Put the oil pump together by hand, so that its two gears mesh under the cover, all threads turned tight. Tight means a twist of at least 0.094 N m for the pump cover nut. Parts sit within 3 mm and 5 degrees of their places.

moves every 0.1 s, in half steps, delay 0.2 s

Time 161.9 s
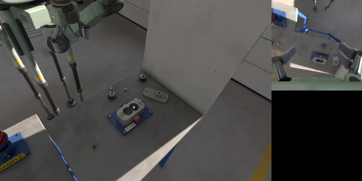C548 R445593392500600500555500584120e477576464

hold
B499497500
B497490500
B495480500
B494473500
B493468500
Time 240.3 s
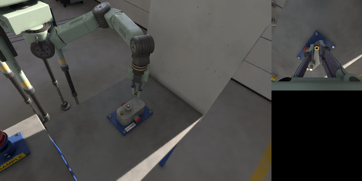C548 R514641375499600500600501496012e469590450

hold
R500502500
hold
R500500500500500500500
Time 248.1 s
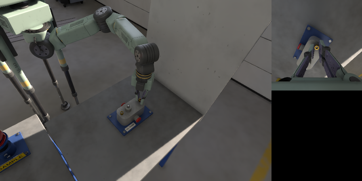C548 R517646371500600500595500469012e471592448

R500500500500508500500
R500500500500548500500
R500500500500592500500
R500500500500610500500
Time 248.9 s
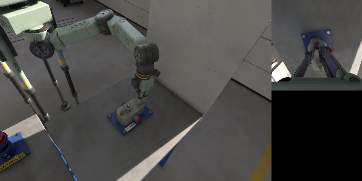C548 R517646371500600500536500407011e473597449

R500500500500616500500
R500500500500612500500
R500500500500612500500
R500500500500614500500
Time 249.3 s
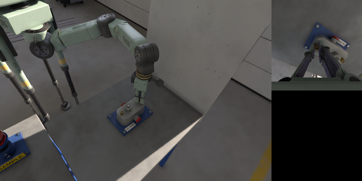C548 R517646371500600500451500413011e474600449

R500500500500616500500
R500500500500614500500
R500500500500616500500
R500500500500612500500
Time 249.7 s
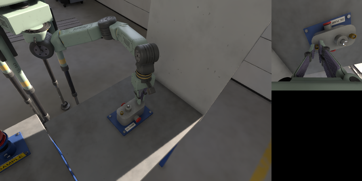C548 R517646371500600500402500481011e475604449

R500500500500612500500e500500500
R500500500500614500500e498490498
R500500500500614500500
R500500500500612500500
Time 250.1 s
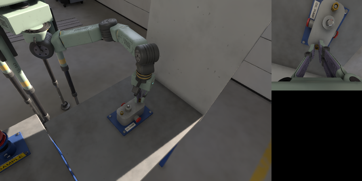C548 R517646371500600500422500562011e475604448

R500500500500614500500
R500500500500614500500e500500500
R500500500500614500500e496486503
R500500500500616500500
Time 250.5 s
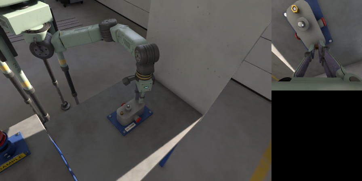C548 R517646371500600500496500600011e475605448

R500500500500606500500
R500500500500570500500
R500500500500530500510
R500500500500510500509
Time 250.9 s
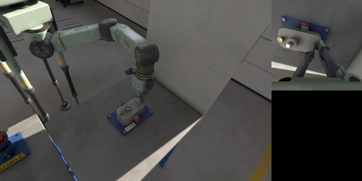C548 R517646371500600500569500572011e475605448

hold
hold
hold
hold
